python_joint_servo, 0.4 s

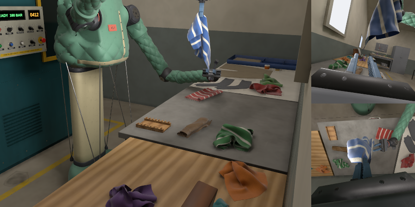R joints 120 26 -101 100 -64 88 56, 721 12 1338, 0 0 -100, -24 97 -1, 3. L joints 19 29 -23 99 138 -49 -88, 764 107 1018, 22 -91 34, -97 -24 0, 29. Torso joints 756. Base. Camera 1350 -1549 1393, -47 82 -32, 86 51 2
right.servo_j([2.096, 0.457, -1.770, 1.738, -1.113, 1.541, 0.984])
right.gripper.move(0.003)
left.servo_j([0.326, 0.499, -0.402, 1.732, 2.410, -0.852, -1.541])
left.gripper.move(0.029)
torso.move(0.756)
base.move(0.000, 0.000, 0.000)

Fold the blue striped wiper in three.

right.servo_j([2.096, 0.457, -1.770, 1.739, -1.113, 1.540, 0.985])
right.gripper.move(0.005)
left.servo_j([0.369, 0.467, -0.453, 1.738, 2.377, -0.793, -1.519])
